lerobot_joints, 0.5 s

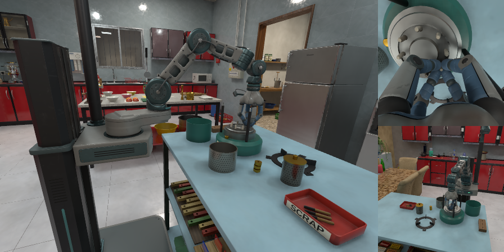R joints -17 30 32 84 0 63 9, 650 -52 136, 0 0 -100, 93 -38 0, 7, tips 0 -13 156, 14 0 157, 0 13 157, -12 0 157. Torso joints 579. Base. Camera 72 -758 374, 33 90 -29, 94 -34 2
{"j1.pos": -16.7, "j2.pos": 29.7, "j3.pos": 32.2, "j4.pos": 84.4, "j5.pos": -0.1, "j6.pos": 63.3, "j7.pos": 9.2, "grip.pos": 5, "thumb_x.pos": 0.0, "thumb_y.pos": -13.0, "thumb_z.pos": 156.3, "index_x.pos": 13.9, "index_y.pos": 0.0, "index_z.pos": 156.8, "middle_x.pos": 0.0, "middle_y.pos": 13.2, "middle_z.pos": 156.9, "ring_x.pos": -12.2, "ring_y.pos": 0.0, "ring_z.pos": 157.3, "t1.pos": 578.9, "forward.pos": 0.0, "left.pos": 0.0, "turn_left.pos": 0.0}

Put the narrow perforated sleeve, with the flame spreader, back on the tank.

{"j1.pos": -16.7, "j2.pos": 29.8, "j3.pos": 32.3, "j4.pos": 84.3, "j5.pos": -0.2, "j6.pos": 63.4, "j7.pos": 9.2, "grip.pos": 9, "thumb_x.pos": 0.0, "thumb_y.pos": -16.8, "thumb_z.pos": 157.2, "index_x.pos": 16.0, "index_y.pos": 0.0, "index_z.pos": 157.3, "middle_x.pos": 0.0, "middle_y.pos": 16.3, "middle_z.pos": 157.4, "ring_x.pos": -15.9, "ring_y.pos": 0.0, "ring_z.pos": 157.7, "t1.pos": 578.9, "forward.pos": 0.0, "left.pos": 0.0, "turn_left.pos": 0.0}
